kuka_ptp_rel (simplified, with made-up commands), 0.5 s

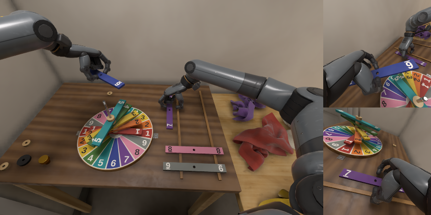R joints 56 61 -58 89 110 -61 -29, 583 -168 19, -26 9 -96, 45 89 -4, 23, tips 17 19 108, 26 74 109, 6 44 75, -13 41 67. L joints 94 70 -81 100 113 -51 15, 618 102 220, -19 -20 -96, -80 60 3, 12, tips 17 -26 108, 26 -64 110, 6 -45 63, -14 -43 56. Torso joints 630. Base. Camera 128 -18 525, 67 -15 -73, -22 -98 0

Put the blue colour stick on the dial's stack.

R: GRIP(23.3)
L: PTP_REL {A1 -3.78, A2 -1.50, A3 8.00, A4 0.00, A5 14.43, A6 -12.53, A7 -28.86}
L: GRIP(0.0)
L: SET_thumb({thumb_x 0.9, thumb_y -4.0, thumb_z -1.0})
L: SET_index({index_x 0.0, index_y 4.1, index_z -2.1})
